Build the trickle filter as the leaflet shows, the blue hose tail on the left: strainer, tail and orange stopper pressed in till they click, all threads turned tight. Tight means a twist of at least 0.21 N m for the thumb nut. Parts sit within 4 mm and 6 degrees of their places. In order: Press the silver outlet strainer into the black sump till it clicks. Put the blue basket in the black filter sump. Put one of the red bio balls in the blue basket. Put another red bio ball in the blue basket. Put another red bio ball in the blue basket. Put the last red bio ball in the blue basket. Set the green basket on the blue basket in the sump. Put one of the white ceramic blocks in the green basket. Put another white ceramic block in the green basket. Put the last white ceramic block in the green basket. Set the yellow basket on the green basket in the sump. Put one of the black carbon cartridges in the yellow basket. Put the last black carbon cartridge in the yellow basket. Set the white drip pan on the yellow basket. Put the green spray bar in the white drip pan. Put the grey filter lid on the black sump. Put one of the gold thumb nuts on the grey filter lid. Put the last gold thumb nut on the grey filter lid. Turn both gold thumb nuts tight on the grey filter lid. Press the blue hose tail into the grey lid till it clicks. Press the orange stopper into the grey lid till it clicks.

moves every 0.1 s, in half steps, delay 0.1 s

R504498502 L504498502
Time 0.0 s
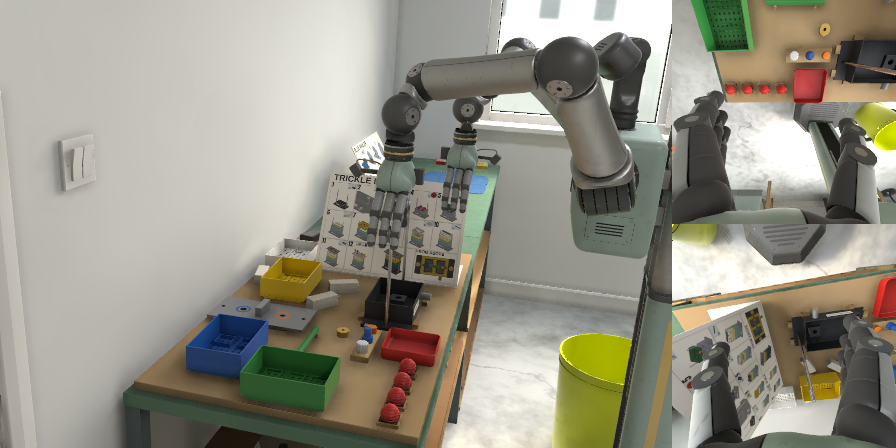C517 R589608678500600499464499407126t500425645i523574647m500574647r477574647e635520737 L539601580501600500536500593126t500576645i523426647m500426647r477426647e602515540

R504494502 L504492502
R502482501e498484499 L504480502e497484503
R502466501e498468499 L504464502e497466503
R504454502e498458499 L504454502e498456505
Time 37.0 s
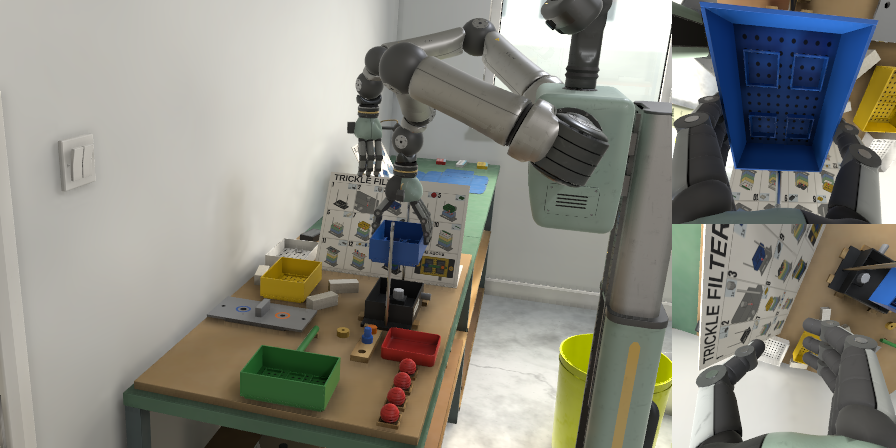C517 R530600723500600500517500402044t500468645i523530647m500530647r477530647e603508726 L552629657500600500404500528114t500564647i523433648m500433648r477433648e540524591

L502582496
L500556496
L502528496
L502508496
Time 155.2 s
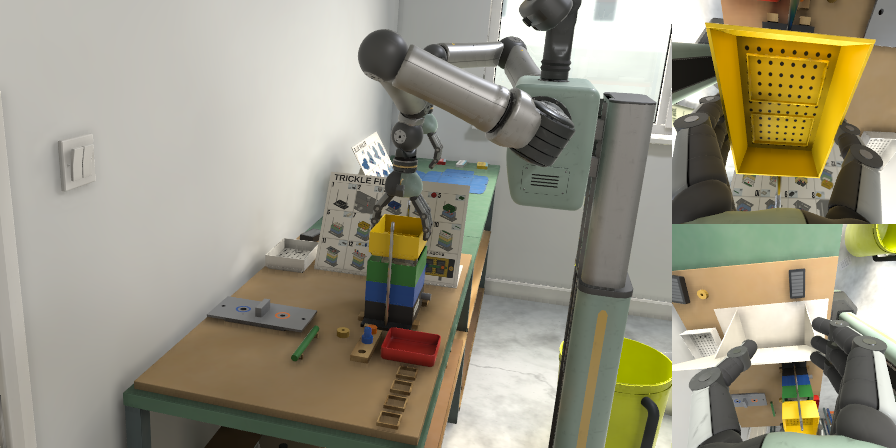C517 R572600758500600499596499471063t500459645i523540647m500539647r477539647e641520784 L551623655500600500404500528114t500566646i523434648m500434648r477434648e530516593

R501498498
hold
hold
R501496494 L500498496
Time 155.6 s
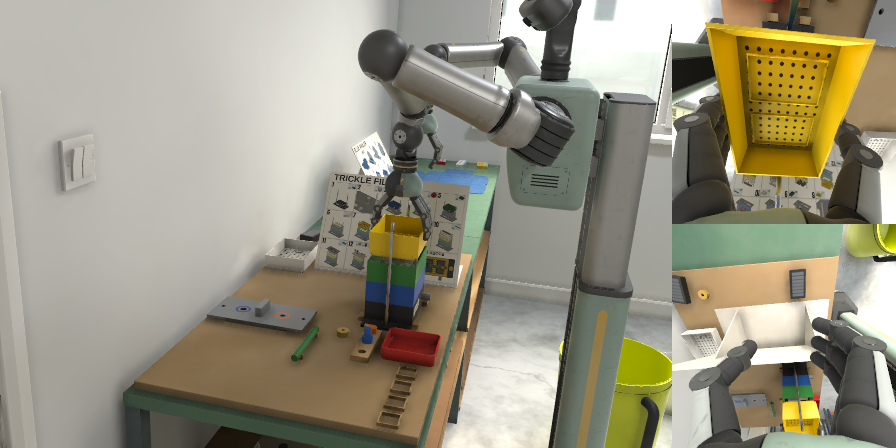C517 R572600758500600499596500471063t500459645i523540647m500539647r477539647e641520784 L551623655500600500404500528114t500566646i523434648m500434648r477434648e530516593

hold
L502498496
hold
hold
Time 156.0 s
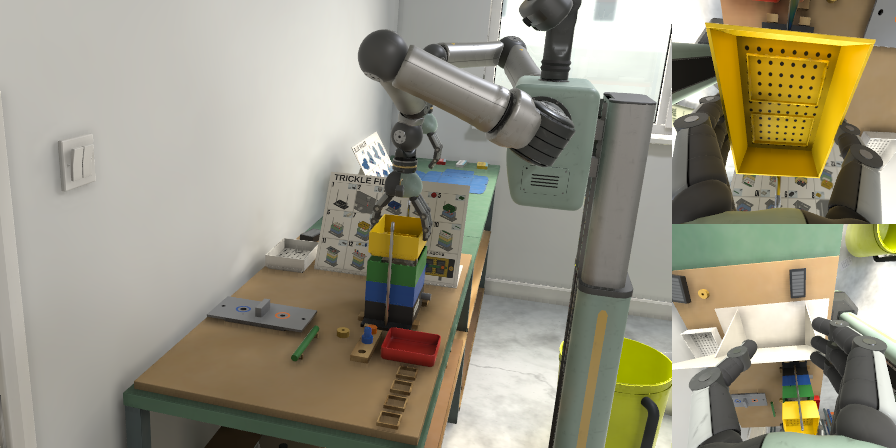C517 R572600758500600499596500471063t500459645i523540647m500539647r477539647e640520784 L551623655500600500404500528114t500566646i523434648m500434648r477434648e530516593

L500508496
L499520493
L499522493
L500518496
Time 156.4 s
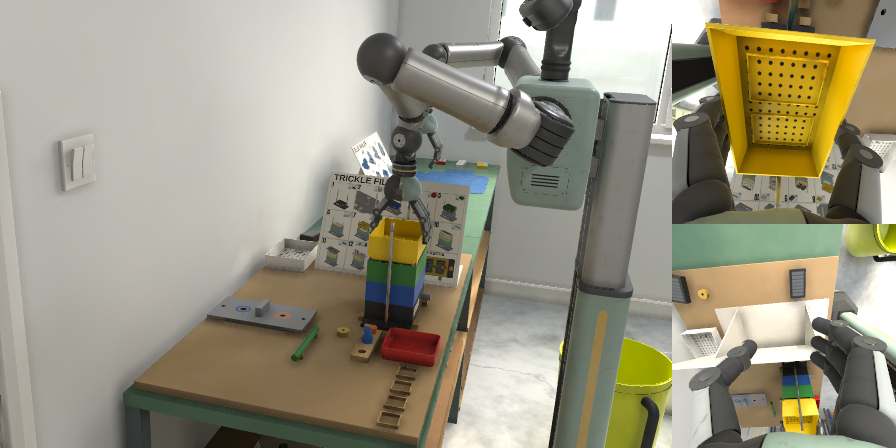C517 R572600758500600499596500471063t500459645i523540647m500539647r477539647e640520784 L551626654500600500404500528114t500566646i523434648m500434648r477434648e529519593

L503510499
hold
hold
hold
R505514498 Lt500468502i500518503m500520503r500520503
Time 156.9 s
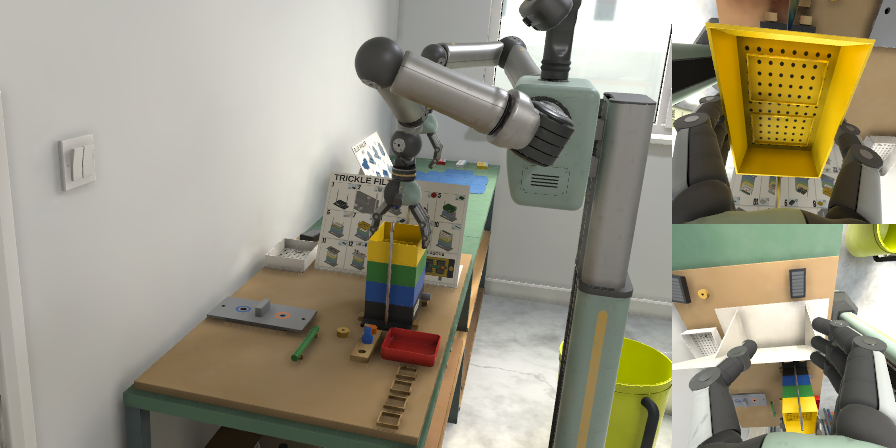C517 R572600758500600499596500471063t500459645i523540647m500539647r477539647e640520784 L551628654500600500404500528114t500566646i523434648m500434648r477434648e528520594

R509534500 Lt500489502i500506501m500506501r500507501
R516564503 Lt500501500i500499500m500499500r500499500
R521586502
R524598504 Lt500500501i500499501m500499501r500499501
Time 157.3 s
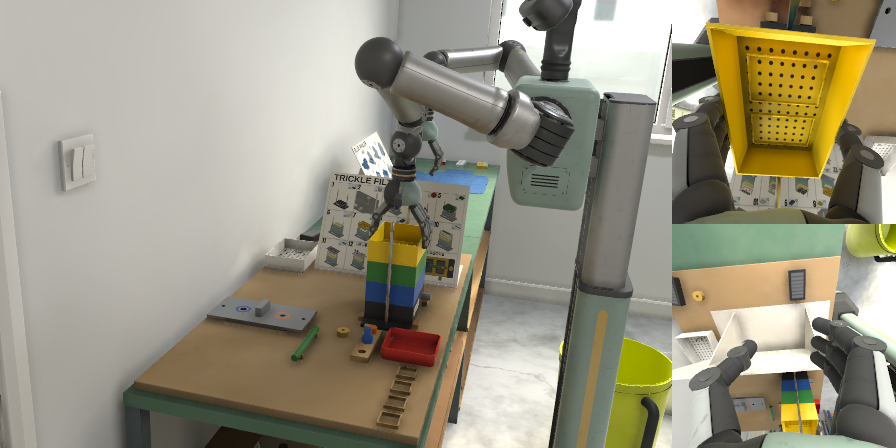C517 R574608759500600499596500471063t500459645i523540647m500539647r477539647e641524786 L551628654500600500404500528117t500567645i523433647m500433647r477433647e528520594

R525600502 Lt500500501
R525602502e505564513 Lt500502501i500498501m500498501r500498501
R524602504e506570511 L502498496t500503500i500498500r500497500
R526602505e508566508 L501484498m500498500
